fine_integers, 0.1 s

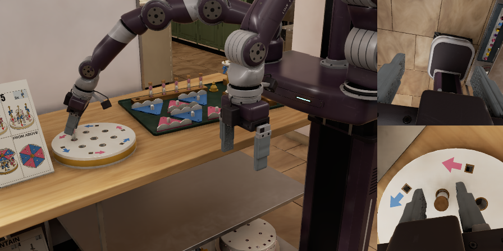R 564 -551 885, 31 -24 -92, -59 -81 1, 44. L 440 167 1043, 0 0 -100, 0 -100 0, 94. Base. Camera 990 784 1466, -51 -76 -40, -82 57 -2
56440,-55130,88511,28060,-9168,5734,4378,43979,16709,104319,-31393,2,40,9400,0,0,0

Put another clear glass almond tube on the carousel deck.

56306,-55211,91848,28064,-9169,5715,4378,43948,16722,104332,-31406,1,19,9400,0,-1,1
